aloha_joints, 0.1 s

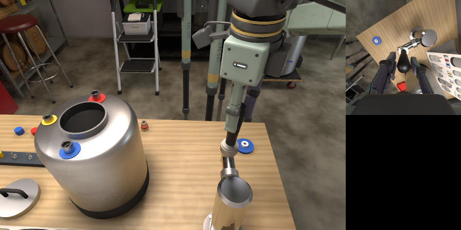R joints 9 110 71 81 72 111 52, 542 -422 283, 0 0 -100, 52 -86 0, 36. Torso joints 618. Base. Camera 744 -640 553, -66 31 -69, 46 89 -4
[0.165, 1.922, 1.242, 1.412, 1.251, 1.932, 0.903, 0.30, 0.618, 0.000, 0.000, 0.000]

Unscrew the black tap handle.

[0.164, 1.923, 1.245, 1.413, 1.249, 1.931, 1.392, 0.30, 0.618, 0.000, 0.000, 0.000]
